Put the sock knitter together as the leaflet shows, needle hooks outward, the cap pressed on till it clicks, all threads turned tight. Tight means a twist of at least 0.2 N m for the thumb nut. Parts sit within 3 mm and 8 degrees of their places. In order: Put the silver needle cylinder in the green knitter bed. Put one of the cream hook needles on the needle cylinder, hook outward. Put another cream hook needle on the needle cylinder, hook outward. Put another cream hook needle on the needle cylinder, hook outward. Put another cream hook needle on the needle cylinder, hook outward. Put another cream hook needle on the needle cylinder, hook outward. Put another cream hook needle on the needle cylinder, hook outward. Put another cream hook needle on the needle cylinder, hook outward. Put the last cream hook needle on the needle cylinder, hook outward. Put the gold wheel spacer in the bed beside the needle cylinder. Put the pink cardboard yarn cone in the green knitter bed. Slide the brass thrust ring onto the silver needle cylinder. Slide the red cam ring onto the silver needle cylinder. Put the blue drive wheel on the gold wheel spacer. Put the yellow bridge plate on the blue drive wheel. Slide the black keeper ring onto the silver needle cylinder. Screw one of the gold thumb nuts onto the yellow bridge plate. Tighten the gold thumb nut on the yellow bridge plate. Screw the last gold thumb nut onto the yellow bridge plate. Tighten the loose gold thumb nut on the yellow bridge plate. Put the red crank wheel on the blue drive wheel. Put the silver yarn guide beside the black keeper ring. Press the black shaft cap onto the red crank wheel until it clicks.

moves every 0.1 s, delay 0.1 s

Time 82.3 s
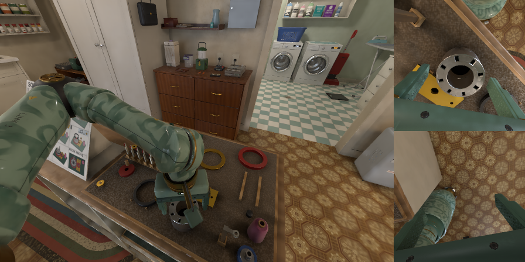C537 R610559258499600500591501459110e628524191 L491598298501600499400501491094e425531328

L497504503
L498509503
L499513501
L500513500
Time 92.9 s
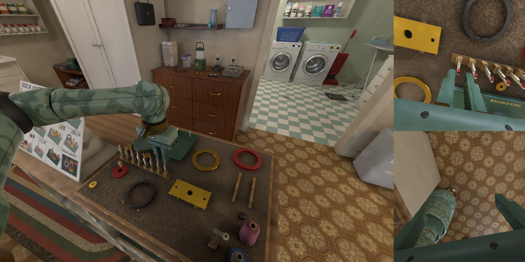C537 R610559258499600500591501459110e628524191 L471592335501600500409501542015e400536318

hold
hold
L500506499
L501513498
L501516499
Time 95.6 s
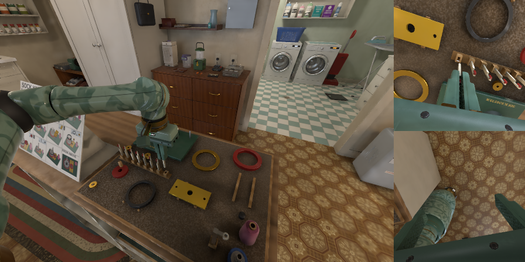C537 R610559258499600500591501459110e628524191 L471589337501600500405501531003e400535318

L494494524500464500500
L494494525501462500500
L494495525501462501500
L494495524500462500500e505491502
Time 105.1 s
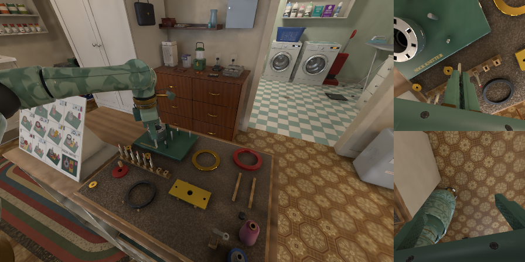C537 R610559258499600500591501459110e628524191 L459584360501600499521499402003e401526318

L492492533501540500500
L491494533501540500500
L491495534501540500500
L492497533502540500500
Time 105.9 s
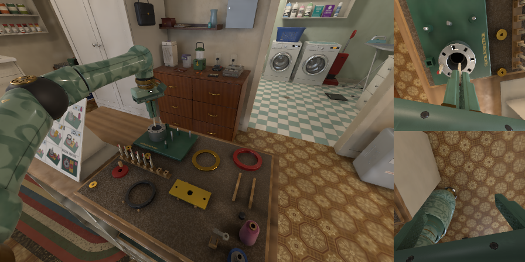C537 R610559258499600500591501459110e628524191 L453581388501600499420500440003e417532326

L496503514502517500500
L498502507501509500500
hold
hold
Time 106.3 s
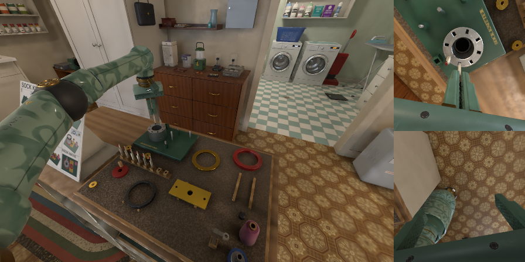C537 R610559258499600500591501459110e628524191 L451582395501600500406501465003e424534328

hold
L499501500
L500503500
L500504500
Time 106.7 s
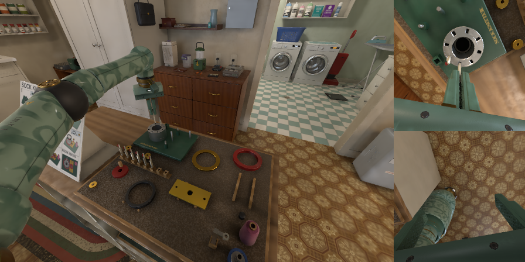C537 R610559258499600500591501459110e628524191 L451582395501600500406501465003e424534328

L500505499
L500503499
hold
hold
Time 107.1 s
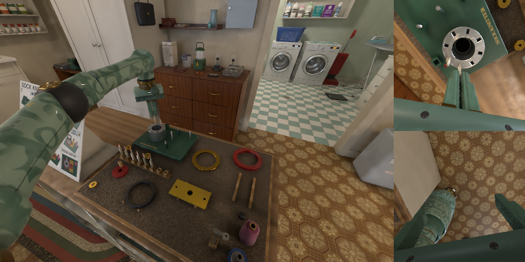C537 R610559258499600500591501459110e628524191 L451584395501600501406501465003e424535328

L500507500e500499500
L500514500
L500516499
L499515499
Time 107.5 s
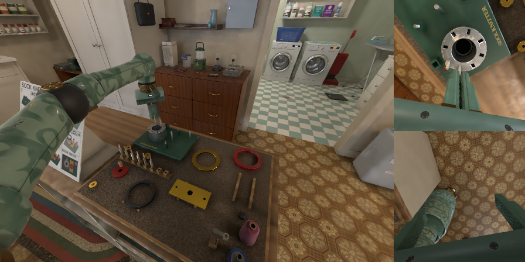C537 R610559258499600500591501459110e628524191 L452588395501600500406501465003e424535328

L499509499
hold
hold
L500500500500499500510
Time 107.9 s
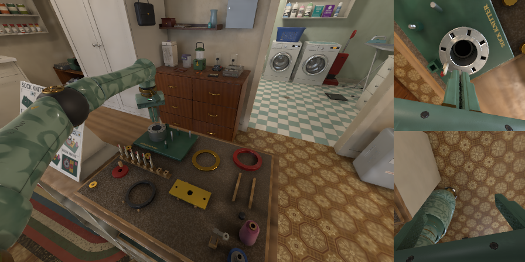C537 R610559258499600500591501459110e628524191 L451592395501600501406501465003e423537328

hold
hold
hold
L500492499
L500478499
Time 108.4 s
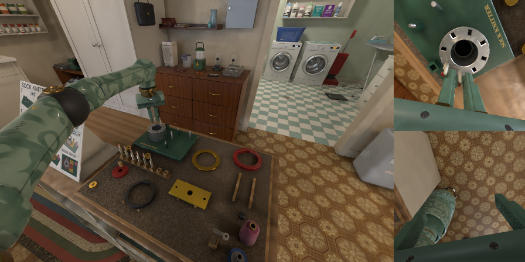C537 R610559258499600500591501459110e628524191 L451592395501600501407501464013e423537328

L501474495500502500500
L502483487500506500500
L502494476500511500500
L504502462500516500500
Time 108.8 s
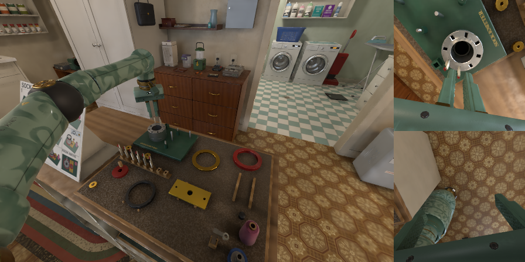C537 R610559258499600500591501459110e628524191 L452583393500600501405501469013e420534327

L505506452500520500500
L506508447499522500500
L507509445498523500500
L507509444498523500500
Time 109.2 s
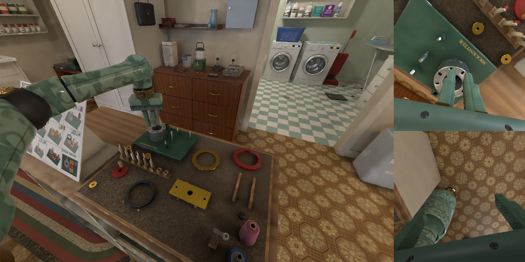C537 R610559258499600500591501459110e628524191 L455586370500600502400500501013e400536318

L507508446499522500500e478501485
L506509449499521500500
L505509458498518500500
L504508470498513500500
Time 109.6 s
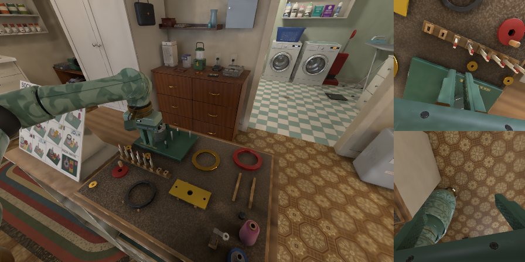C537 R610559258499600500591501459110e628524191 L457589349500600502405500530013e393537313

L502506483499507499500
L500502493499503499500
L500500498499501500500
hold
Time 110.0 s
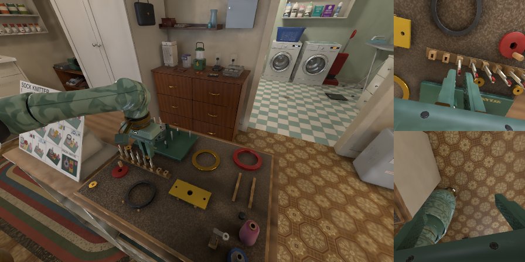C537 R610559258499600500591501459110e628524191 L458591341501600501409501542013e391538311

hold
hold
L500506500
L500513500500499500500
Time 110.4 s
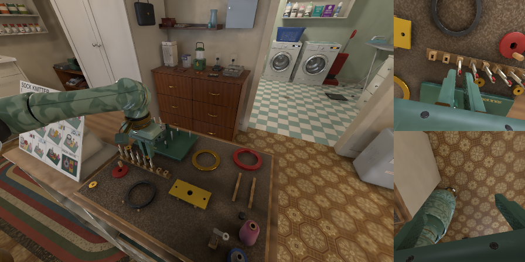C537 R610559258499600500591501459110e628524191 L458592341501600500409501542013e391539312

L500516500
L500515499
L499509499
hold
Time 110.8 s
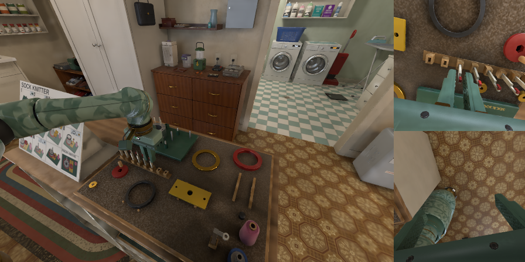C537 R610559258499600500591501459110e628524191 L458598341501600500409501542013e391541312

hold
L500500500500500500486
hold
hold
